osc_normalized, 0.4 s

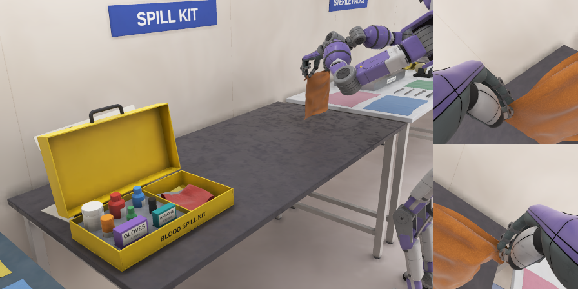R 605 -107 252, 17 0 -99, 99 1 17, 0, tips 16 47 121, 24 57 124, 4 55 124, -10 43 56. L 600 100 253, 17 1 -99, -99 -1 -17, 0, tips 16 -42 122, 23 -57 125, 6 -55 124, -10 -43 56. Base. Camera -469 1860 649, 66 -67 -35, -72 -69 -4

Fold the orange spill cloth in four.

[-0.025, 0.003, -0.089, -0.003, 0.032, 0.007, 1.00, 0.000, 0.000, 0.000, 0.000, 0.000, 0.000, 0.000, 0.000, 0.000, 0.000, 0.000, 0.000, -0.018, -0.003, -0.091, -0.012, 0.036, 0.014, 1.00, 0.000, 0.000, 0.000, 0.000, 0.000, 0.000, 0.000, 0.000, 0.000, 0.000, 0.000, 0.000, 0.000, 0.000, 0.000]
